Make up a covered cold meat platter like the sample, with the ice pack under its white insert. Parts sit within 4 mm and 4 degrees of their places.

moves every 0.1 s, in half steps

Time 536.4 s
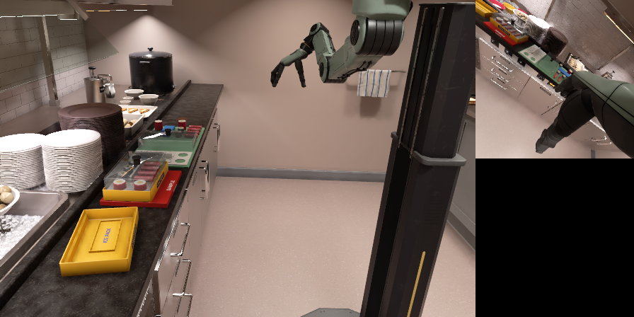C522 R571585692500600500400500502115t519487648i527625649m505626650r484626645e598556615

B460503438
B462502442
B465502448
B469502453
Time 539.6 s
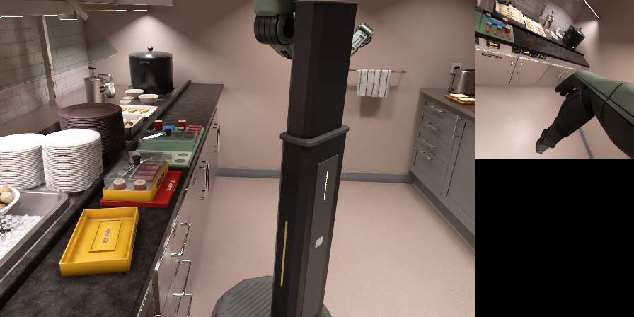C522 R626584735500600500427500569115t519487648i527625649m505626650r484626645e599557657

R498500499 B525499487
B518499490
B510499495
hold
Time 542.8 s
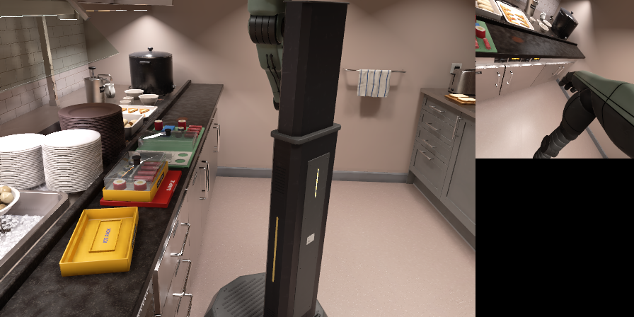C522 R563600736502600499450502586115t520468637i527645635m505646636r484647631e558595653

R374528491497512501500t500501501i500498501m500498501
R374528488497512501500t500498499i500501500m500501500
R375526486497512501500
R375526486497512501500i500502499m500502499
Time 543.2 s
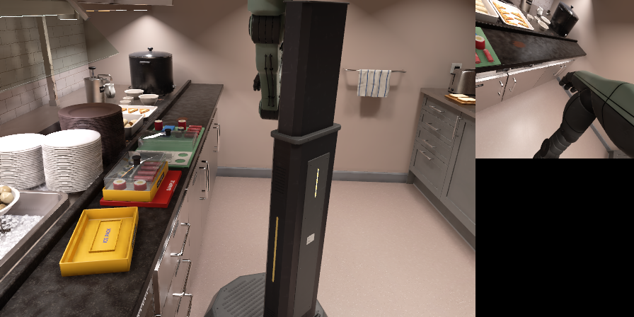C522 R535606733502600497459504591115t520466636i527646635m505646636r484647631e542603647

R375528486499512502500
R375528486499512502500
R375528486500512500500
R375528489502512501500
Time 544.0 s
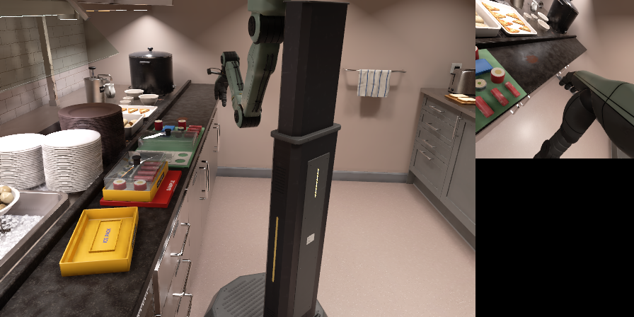C522 R479619727501600496478504597115t520465635i527645635m505647636r484647631e516609635

R376526485502514501500
R376526485503514502500
R374528484503512502500
R375528482504512500500
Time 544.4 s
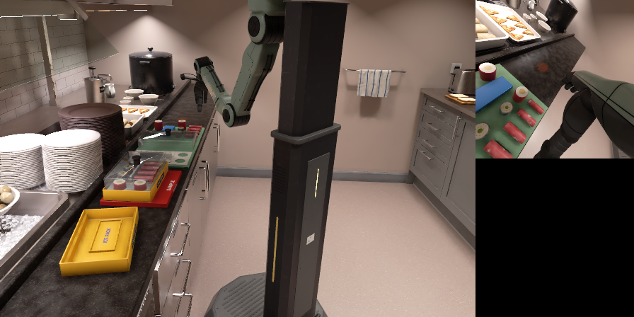C522 R451625724500600498488502599115t520465635i527645635m505647636r484647631e504608633

R375526482504512500500
R376526480504512500500
R382526482503512502500
R397522484503510502500
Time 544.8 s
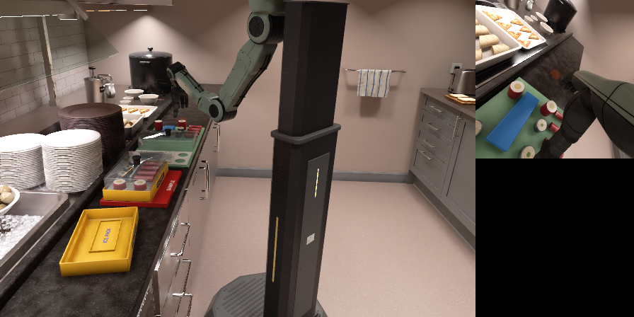C522 R424631720500600501498499600115t520465635i527645635m505647636r484647631e490602633

R415518485504508500500
R441512489503506502500
R464506494502504501500
R485504498
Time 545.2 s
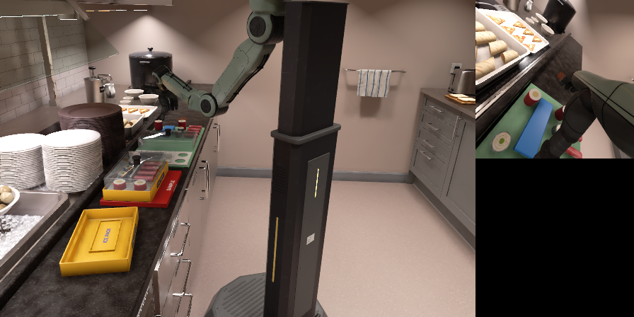C522 R412633718501600502502498600115t520465635i527645635m505647636r484647631e481597633

R496500500
hold
hold
hold
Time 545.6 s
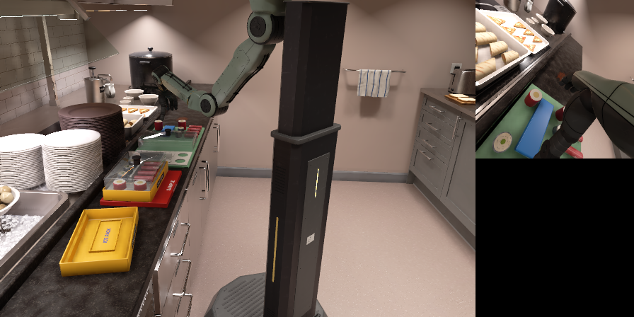C522 R412633718501600502502498600115t520465635i527645635m505647636r484647631e480597633

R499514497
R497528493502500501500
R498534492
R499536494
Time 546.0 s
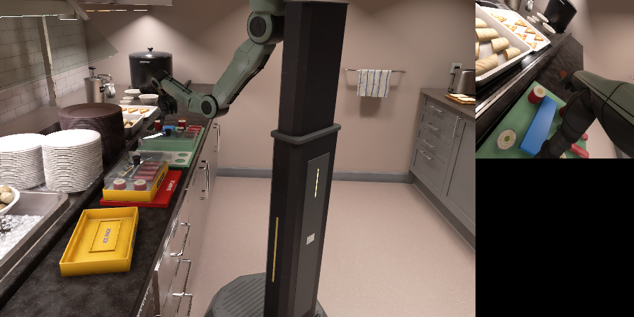C522 R412639716500600503502497600115t520465635i527645635m505647636r484647631e481598631

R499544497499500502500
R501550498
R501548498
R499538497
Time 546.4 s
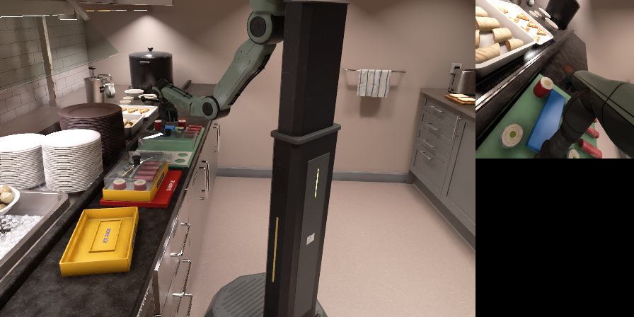C522 R412650716500600502502498600115t520465635i527645635m505647636r484647631e482599630

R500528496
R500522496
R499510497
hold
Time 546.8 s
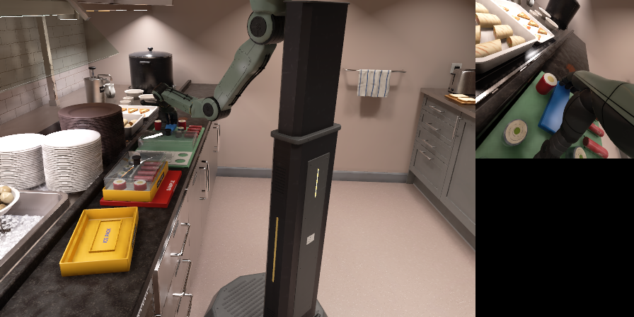C522 R411653715499600504502496600115t520465635i527645635m505648635r484647631e483600630

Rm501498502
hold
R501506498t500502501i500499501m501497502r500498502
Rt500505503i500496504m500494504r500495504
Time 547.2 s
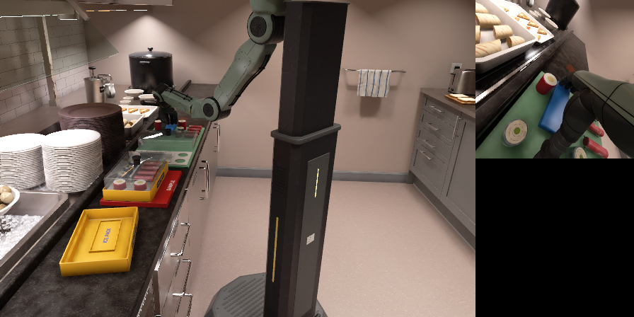C522 R412653715499600504502496600115t520466635i527645636m505648635r484646632e483600629

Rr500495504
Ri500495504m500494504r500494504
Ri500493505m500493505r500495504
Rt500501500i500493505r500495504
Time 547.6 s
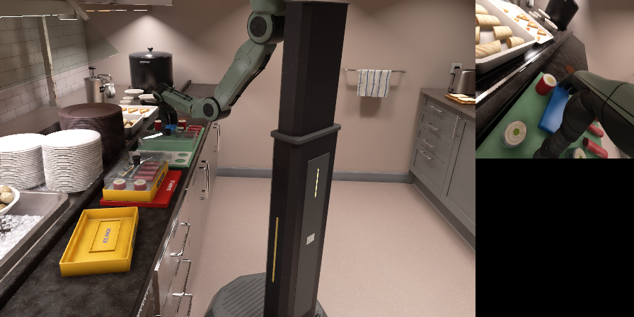C522 R411652716499600505502495600115t520471638i527641640m505646638r484639638e483600629

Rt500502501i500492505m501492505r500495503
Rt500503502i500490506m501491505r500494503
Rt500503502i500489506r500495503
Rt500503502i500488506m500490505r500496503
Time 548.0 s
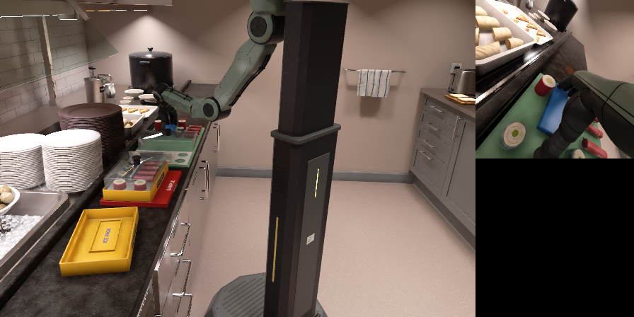C522 R411651716499600506502494600115t520474640i527638644m505643641r484633642e483600629

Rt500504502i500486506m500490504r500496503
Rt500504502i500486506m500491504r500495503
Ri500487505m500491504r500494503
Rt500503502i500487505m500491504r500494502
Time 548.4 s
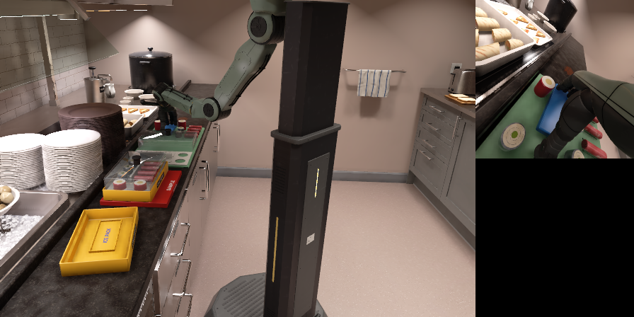C522 R411651716499600507502493600115t519478642i527632646m505639644r484629644e483600629

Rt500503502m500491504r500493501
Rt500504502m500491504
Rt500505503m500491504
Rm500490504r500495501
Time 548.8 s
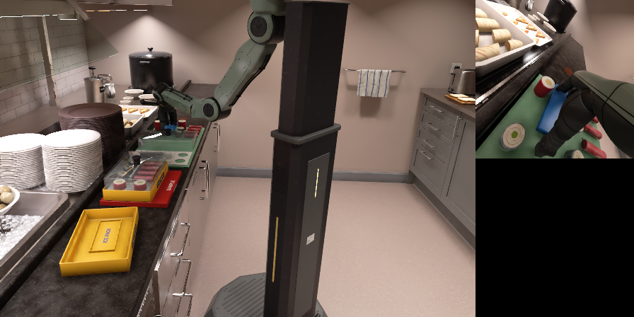C522 R411651716499600507502493600115t519482645i527629648m505638646r484624645e483600629

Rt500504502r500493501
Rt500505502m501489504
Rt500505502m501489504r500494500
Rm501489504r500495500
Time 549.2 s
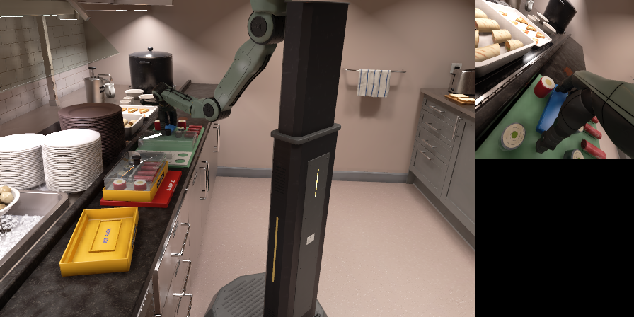C522 R411650716499600508502492600115t519487648i527627648m505637647r484618645e483600629

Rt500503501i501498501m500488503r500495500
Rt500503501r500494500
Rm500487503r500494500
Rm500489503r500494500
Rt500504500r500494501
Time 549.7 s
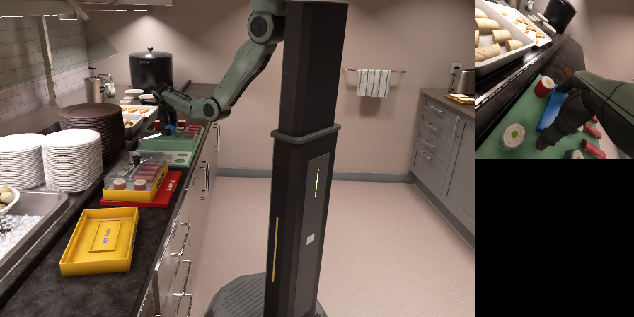C522 R411650716499600508502492600115t519491649i527627649m505635647r484613645e483600629

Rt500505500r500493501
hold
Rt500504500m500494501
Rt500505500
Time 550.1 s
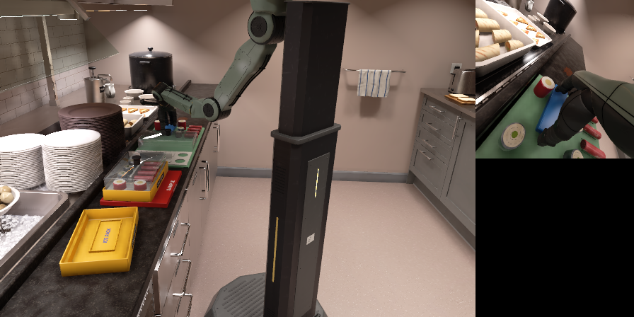C522 R411650716500600508502492600114t520497649i527626649m505634647r484611645e483600629

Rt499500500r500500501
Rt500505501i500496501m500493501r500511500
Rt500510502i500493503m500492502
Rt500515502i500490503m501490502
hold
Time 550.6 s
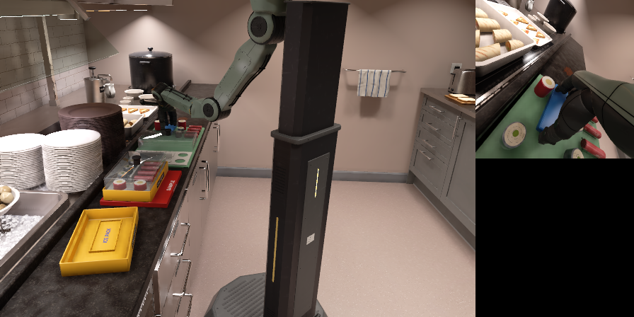C522 R411650716499600508502492600111t519500649i527626649m504634646r484621645e483600629

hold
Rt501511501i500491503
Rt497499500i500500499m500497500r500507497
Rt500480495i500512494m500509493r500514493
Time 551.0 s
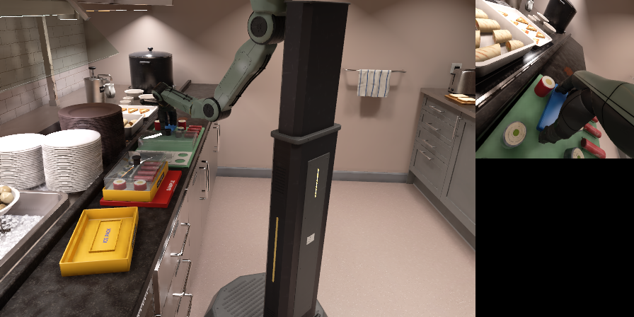C522 R411650716499600507502493600111t518499650i527625649m505633646r484625643e483601629

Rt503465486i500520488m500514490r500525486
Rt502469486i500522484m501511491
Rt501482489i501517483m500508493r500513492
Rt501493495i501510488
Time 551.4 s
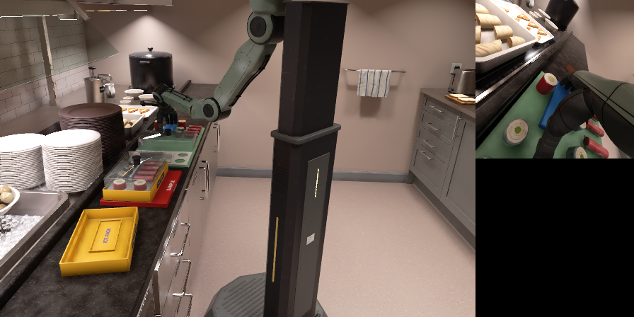C522 R411653715499600505502495600115t520465635i527648632m505647634r484648631e483601629

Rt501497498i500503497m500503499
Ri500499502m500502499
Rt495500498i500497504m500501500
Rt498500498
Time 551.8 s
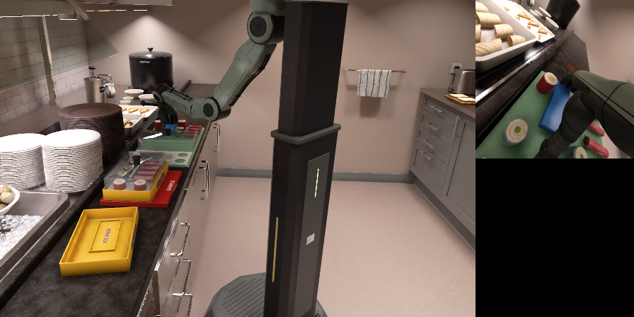C522 R412653715499600504502496600115t520463634i527649632m505650633r484649630e483600629

hold
Rm500499501
hold
hold
R500488500t500500501m500498502
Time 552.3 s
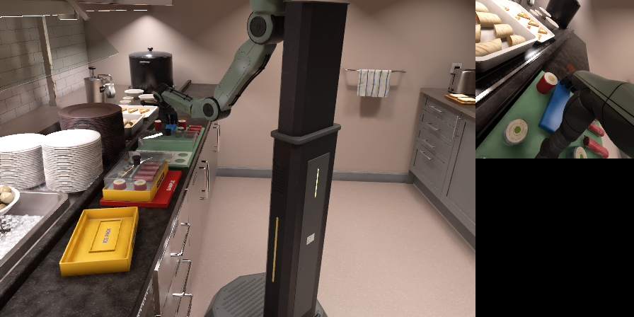C522 R412653715500600503502497600115t519463632i527648633m505650633r484649630e483600629

R500470500
R499450502
R501438503m500500499
R500440507m500500499
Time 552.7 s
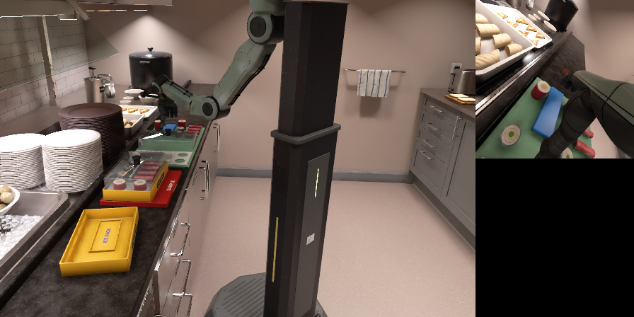C522 R412643715499600503502497600115t519463634i527648633m505648635r484649630e482600630

R500450512498500499500
R499462513
R500472512498502499500
R500484507
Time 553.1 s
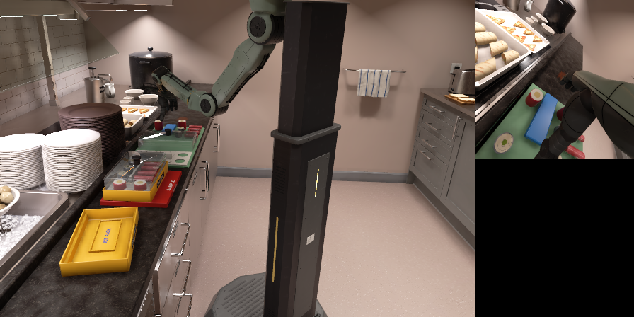C522 R412634718500600502503498600115t519463634i527648633m505648634r484649630e480597633

hold
hold
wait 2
R500500507501500498500t500502501r500498501
R502500515t500503501i500499500
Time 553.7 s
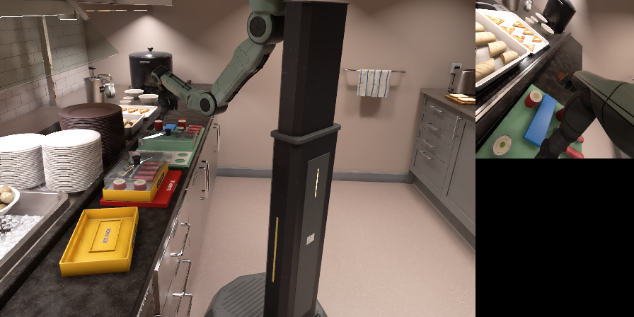C522 R412633719501600502503498600115t519464634i527648633m505648634r484648630e480596634

R505498519t500501501i500500501m500499501
R504498517502498501500t500501500i499500500m500500501
R501498510t500504502i500498501m500499500
R501500503t500509505i500495503m500497501
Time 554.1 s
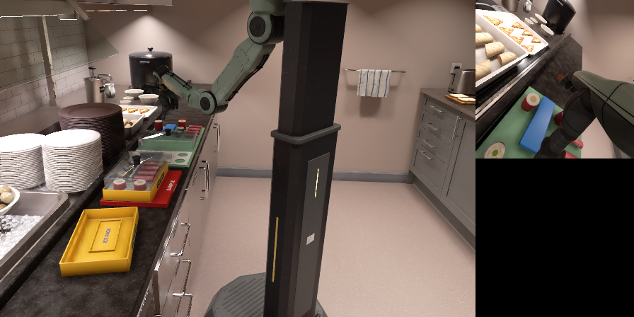C522 R412633722500600503502497600115t519467635i527646634m505647634r484647631e480595635

Rt500499500i500501499m500499500
Rt500499500i500501500m500499501
Rt500502501i500498501m500498501
Rt500507503i500495502
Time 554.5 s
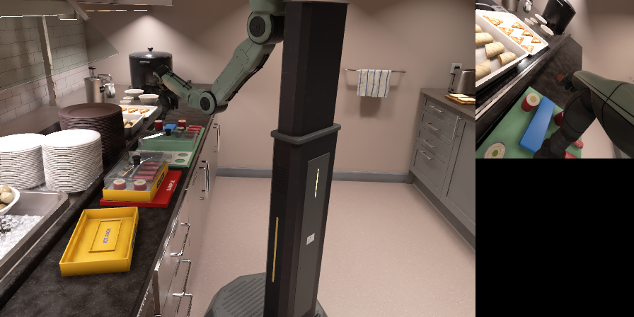C522 R412633722500600503502497600115t519470638i527644635m505645636r484647631e480595635

Rt500496498i500501500m500501500
Ri500503499m500502500
R500502500
R500516500
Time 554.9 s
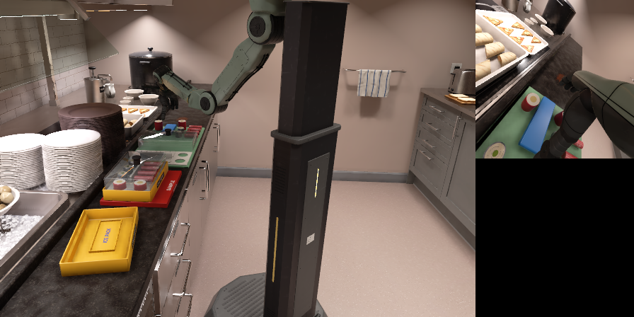C522 R412634722500600503502497600115t519466635i527646635m505646636r484647631e480595635

R500534500
R502554501
R501566503500502500500
R502562501
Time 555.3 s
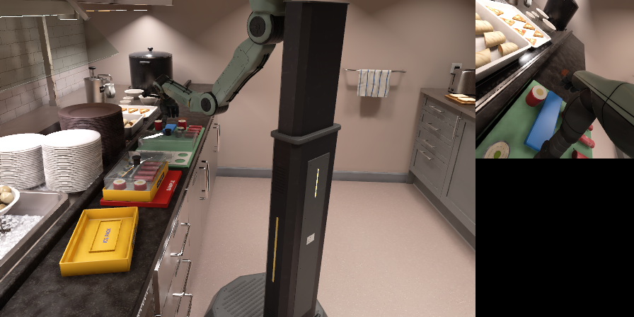C522 R412646723501600502503498600115t519465635i527646635m505646636r484647631e481596635

R500548500
R500536500
R501524498
R501510498
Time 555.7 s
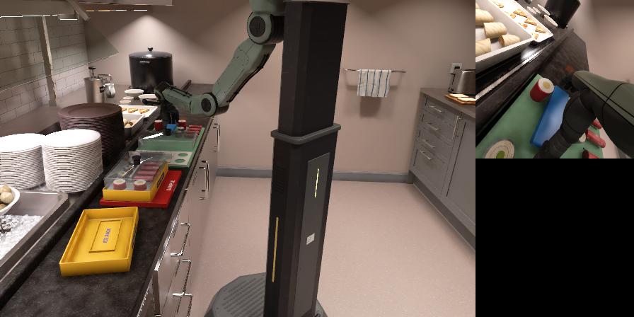C522 R412653722501600503503497600115t519465635i527646635m505646636r484647631e481597634

R500504500
hold
hold
Rt500502501i500499502m500498502r500499501
Rt500506502i500496504m500495504r500495504
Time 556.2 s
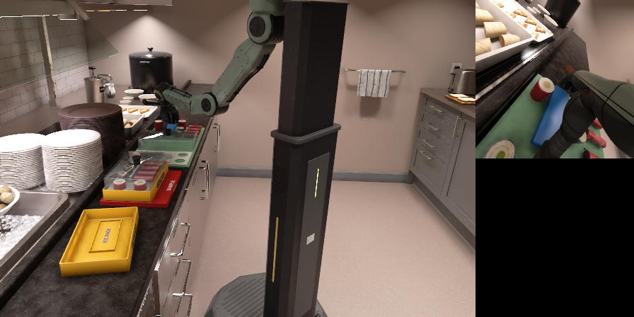C522 R412653723500600503503497600115t519466636i527646636m505645637r484646632e481597634

Ri500495504m500495504
Rt500503502i500493505m500495504r500495504
Rt500497499i500494504m500495504r500496504
Rt500494497i500494504m500495504r500496504
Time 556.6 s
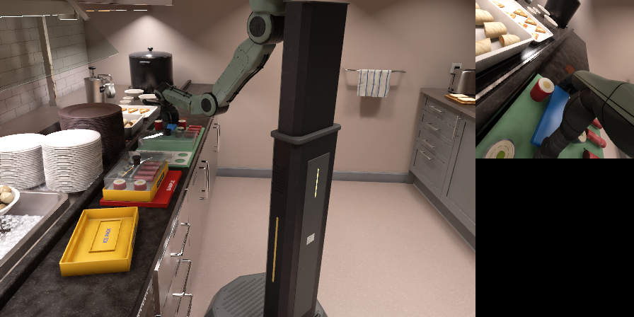C522 R412653723500600503503497600115t520468637i527639641m505640642r484640637e481597634

Rt500496498i500498501m500499500r500495504
Rt500502501i500496501m500499499r500494503
Rt500508504i500494501m500498499
Rt500510505i500493502m500497500
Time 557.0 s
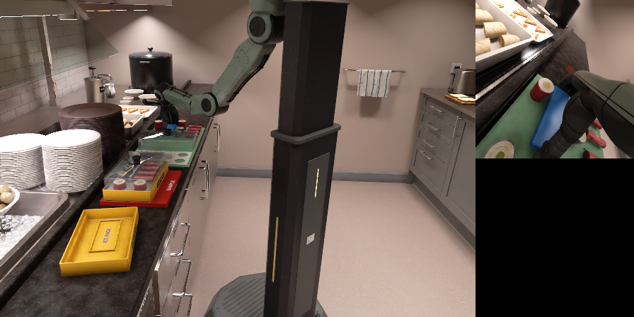C522 R412653723500600503503497600115t520470638i527636641m505637642r484636640e481597634

hold
Rt499508504i500491505m500495503r500496501
R500500500t499507503i500490505
Rt499506502
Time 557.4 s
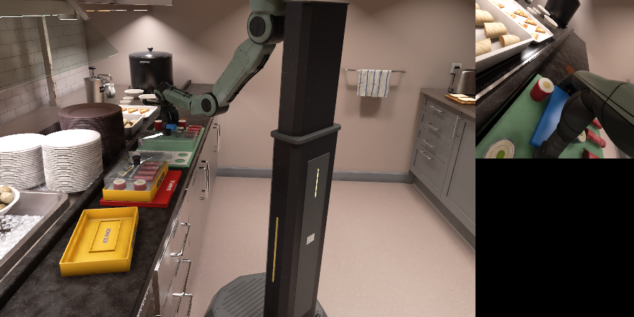C522 R412653722500600503503497600115t521472640i527637642m505637643r484636640e481597634

Rt498506502
hold
hold
R500482500t497504501i500489504
R501460498
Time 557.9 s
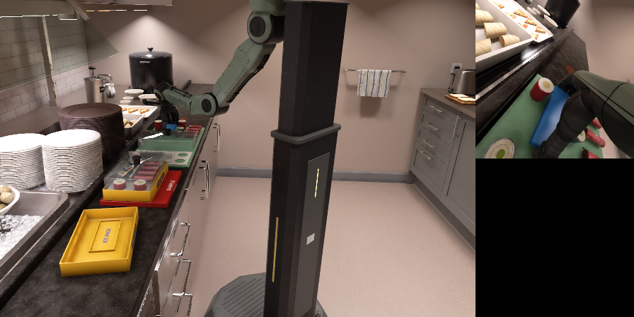C522 R413652722501600503503497600115t521473640i527637642m505638643r483637639e481597634

R503442488500494500500
R509436470500488500500
R514440450500482500500
R516450435501478498500t496503501r501495502
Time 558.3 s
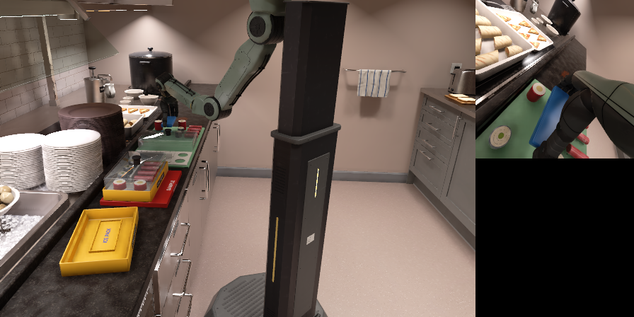C522 R414639716500600503494497600115t521473640i527637642m505638643r483637639e485601630

R519456427503474499500
R517458414503468499500
R519460404501464498500
R518464391498458499500
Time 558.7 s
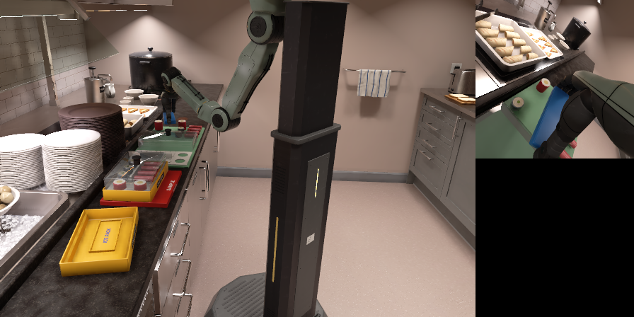C522 R418630698499600506471494596115t519472640i527637642m505637643r484636640e494610619

R513466379498452499500t497503500m500495501r501494502
R504472371498450499500
R496480369497448498500
R491486370495448497500
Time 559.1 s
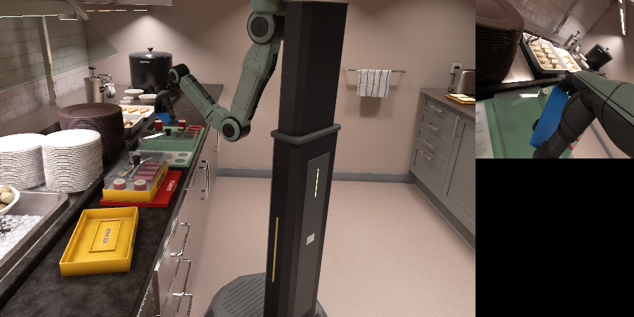C522 R420624670497600505438494578115t520472639i527637642m505637643r484636640e504615608

R486492370495446497500
R485494368495446497500
R485494368495446497500
R487492368495446497500
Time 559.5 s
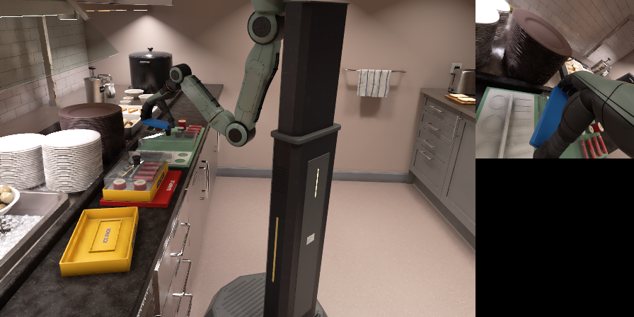C522 R417622641498600503412497547115t520472639i527637642m505637643r484636640e509617601

R491492365497446498500
R496490366497444498500i499488504r502493502
R497488367497444498500
R497488367497446498500
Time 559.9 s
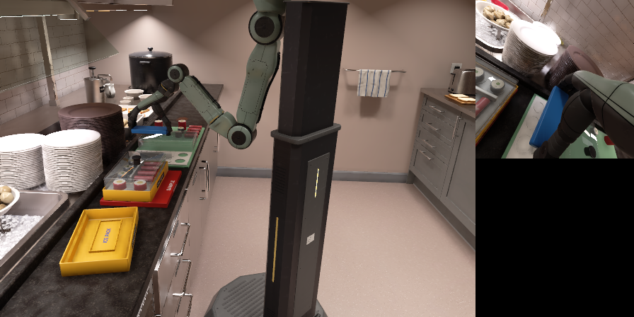C522 R416620612499600502400499507115t520472639i527637642m505637643r484636640e510618597

R497490367498446499500
R498490365498446499500
R498490365497446498500
R497494367498444496500
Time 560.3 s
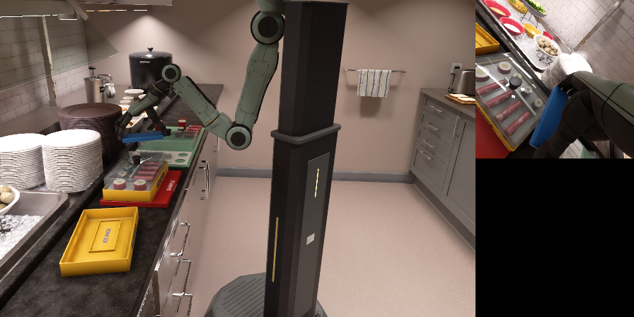C522 R416618582500600502406501467115t520472639i527637642m505637643r484636640e507617593

R497496367499444497500
R498500365499446497500
R497502364499446497500
R497504364499446497500
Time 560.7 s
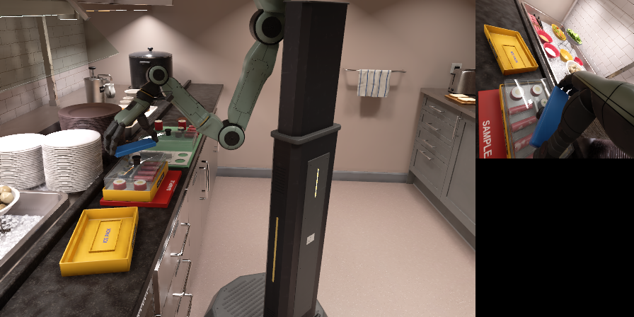C522 R415618553501600504428504431115t520472639i527637642m505637643r484636640e498615587

R499508363498448499500
R502514367500448500500
R502520367500448500500
R503526368497450501500
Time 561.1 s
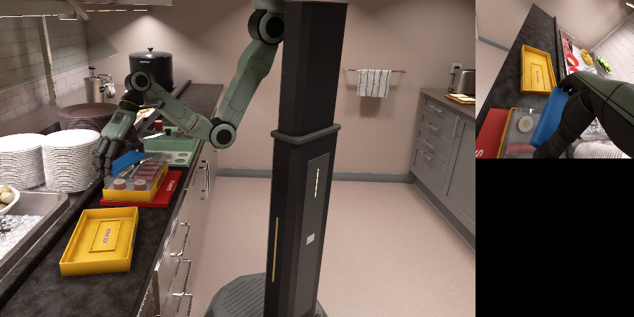C522 R415621524501600506460506408115t520472639i527637642m505637643r484636640e489610576

R505532369497452501500
R504540376494454501500
R504548383493456500500
R506554395491460499500
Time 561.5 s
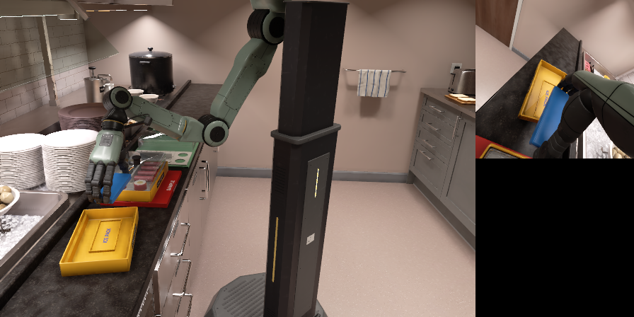C522 R416630497499600504495504400115t520472639i527637642m505637643r484636640e482604565

R503552411489466498500
R504546432489474498500
R503534453491482499500
R502520473494490501500
